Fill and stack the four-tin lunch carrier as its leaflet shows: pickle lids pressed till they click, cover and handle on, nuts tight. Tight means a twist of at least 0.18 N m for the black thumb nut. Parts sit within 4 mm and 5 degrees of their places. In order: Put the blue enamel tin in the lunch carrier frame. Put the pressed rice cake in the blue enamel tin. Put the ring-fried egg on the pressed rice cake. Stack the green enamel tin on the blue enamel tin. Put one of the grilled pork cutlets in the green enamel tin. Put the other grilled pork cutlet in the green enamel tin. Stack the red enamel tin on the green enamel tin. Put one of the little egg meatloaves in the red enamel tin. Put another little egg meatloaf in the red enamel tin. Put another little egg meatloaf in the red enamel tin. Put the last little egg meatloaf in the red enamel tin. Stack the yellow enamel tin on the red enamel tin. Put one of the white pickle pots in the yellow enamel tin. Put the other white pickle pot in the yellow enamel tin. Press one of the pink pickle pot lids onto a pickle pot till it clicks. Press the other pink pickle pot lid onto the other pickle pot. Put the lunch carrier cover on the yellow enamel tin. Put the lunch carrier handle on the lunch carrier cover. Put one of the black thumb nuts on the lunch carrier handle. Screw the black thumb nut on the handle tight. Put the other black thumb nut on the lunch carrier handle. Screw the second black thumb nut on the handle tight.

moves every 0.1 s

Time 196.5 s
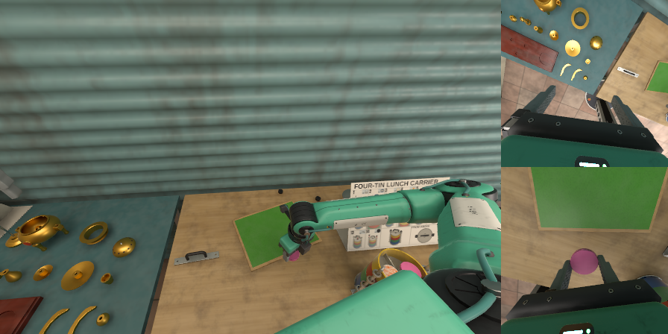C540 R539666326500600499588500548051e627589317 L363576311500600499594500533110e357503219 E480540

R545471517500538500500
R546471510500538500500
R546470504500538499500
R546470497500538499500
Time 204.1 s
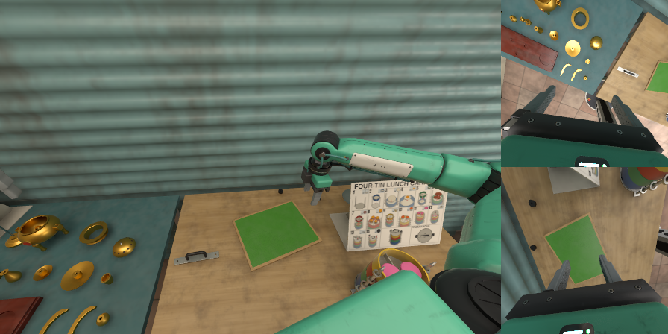C540 R554631360500600500512500401057e635572313 L363576310500600499594500533110e357503219 E480540

hold
L500499499
R500495499e500497501 L500495499e500496503
R500488499e499490501 L500489499e500490503
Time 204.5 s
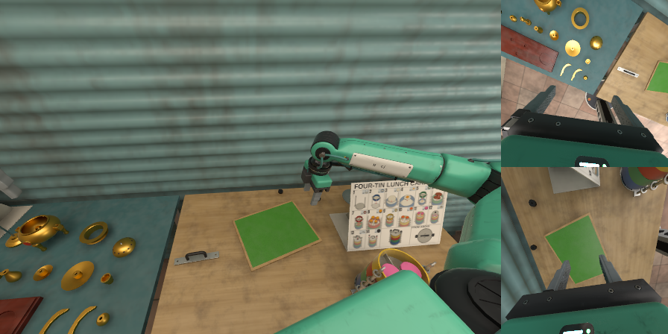C540 R554631360500600500512500401057e635572313 L363576310500600499594500533110e358502218 E480540

R501482498e499483501 L500482498e500483503
R501477498e500479501 L500476498e501479503
R500473499e499479501 L501473498e501478502
R500475499e499480501 L501475499e501479503
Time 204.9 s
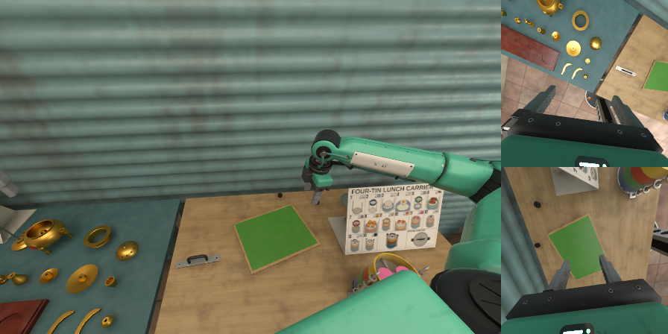C540 R554630360500600500512500401057e635572313 L363575310500600499594500533110e358502218 E480540

R500479499e499481501 L500479499e501480503
R500482499e499482501 L500482499e500481503
R500481499e499482501 L500481498e500481503
R500479499e499481501 L500479498e500480503
